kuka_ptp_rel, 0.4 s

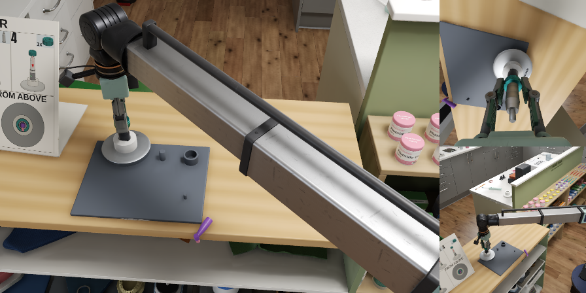R joints 41 95 260 260 0 -95 124, 791 -635 100, 0 0 -100, 26 -97 0, 33. Torso joints 608. Camera 537 109 762, 4 -72 -70, -100 -7 2

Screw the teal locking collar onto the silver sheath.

PTP_REL {A1 0.00, A2 -0.02, A3 0.3, A4 0.3, A5 -0.02, A6 -0.05, A7 29.92}
GRIP(48.3)
